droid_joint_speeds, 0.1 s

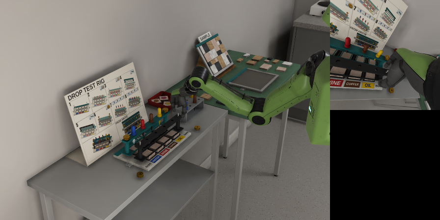R joints 29 26 95 -96 39, 579 -385 125, 0 0 -100, 69 -72 0, 28, tips 15 18 125, 15 78 126, 6 44 74, -10 40 66. Torso joints 767. Base. Camera 427 1174 972, 12 -87 -47, -99 -13 0

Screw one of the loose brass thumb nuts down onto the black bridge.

[-0.27, 0.26, 0.03, -0.08, 0.68, 0.78, 0.004, 0.027, 0.000, 0.000, -0.037, 0.001, 0.000, 0.000, 0.000, 0.000, 0.000, 0.000, 0.000, 0.000, 0.000, 0.00]
